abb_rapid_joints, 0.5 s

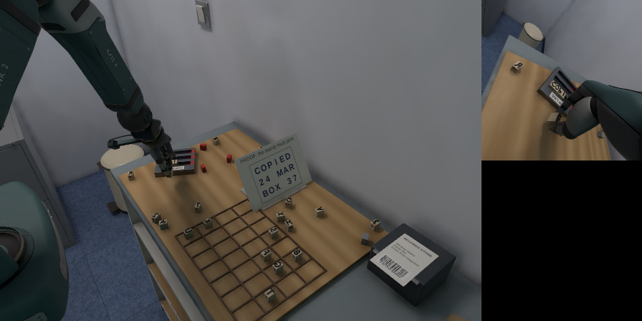R joints -38 41 118 -10 -19, 455 310 72, 6 -21 -98, 59 80 -13, 8, tips 15 29 124, 16 61 126, 6 44 72. Torso joints 717. Base. Camera 207 -482 655, 43 69 -58, 82 -57 -6
MoveAbsJ [-37.8,41.4,117.6,-9.8,-19.4], vmax, fine, tool0;
g_MoveTo 8.3;
Set_thumb [15.4,28.9,124.3];
Set_index [16.0,60.9,125.6];
Set_middle [6.4,43.6,71.9];
Set_torso [716.5];
Set_base [0.0,0.0,0.0];

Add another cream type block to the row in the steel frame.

MoveAbsJ [-38.9,48.6,98.5,4.9,-25.2], vmax, fine, tool0;
g_MoveTo 0.0;
Set_thumb [15.8,32.1,123.6];
Set_index [16.3,58.3,125.0];
Set_middle [6.3,43.5,71.7];
